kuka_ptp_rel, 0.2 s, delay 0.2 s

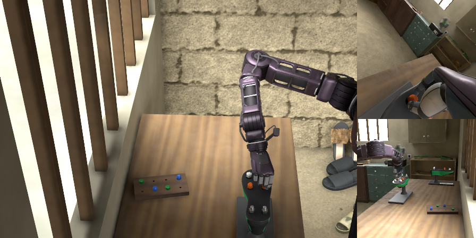R joints 112 57 -117 116 111 -42 -22, 442 -120 168, 0 0 -100, 34 94 0, 2, tips 12 28 104, 14 50 105, 6 36 58, -8 34 52, -17 33 47. Torso joints 632. Base. Camera 1427 904 1451, -44 -68 -59, -83 56 -3

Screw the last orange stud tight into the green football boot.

PTP_REL {A1 -5.03, A2 0.01, A3 7.16, A4 5.95, A5 -19.39, A6 -11.43, A7 32.39}
GRIP(0.0)
SET_middle({middle_x 0.0, middle_y 0.0, middle_z -1.4})
SET_ring({ring_x 0.1, ring_y -0.1, ring_z -1.8})
SET_little({little_x 0.1, little_y -0.1, little_z -1.0})
SET_torso({t1 -1.0})
